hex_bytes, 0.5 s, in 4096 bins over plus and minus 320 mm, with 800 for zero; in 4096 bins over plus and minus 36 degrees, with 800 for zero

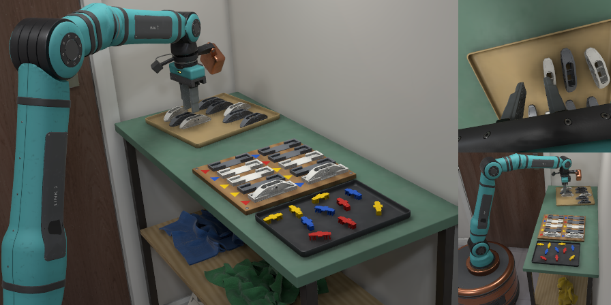R -166 688 1893, 0 100 -1, -60 1 80, 31. Camera 761, -4 40 91, 100 9 0

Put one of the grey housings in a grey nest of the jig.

7BF92F87A8157FC7BCB86
